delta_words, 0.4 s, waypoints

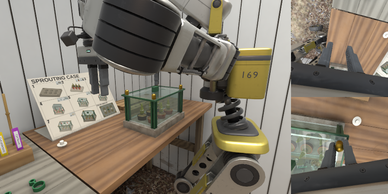R 65 165 987, 0 100 0, 26 0 96, 18. L -131 93 449, 0 100 -1, -79 0 61, 31. Base. Camera 1156, -1 25 97, 100 2 0

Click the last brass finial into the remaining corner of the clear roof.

R down 9 tipaway 0 close 9 L right 0 B500500500
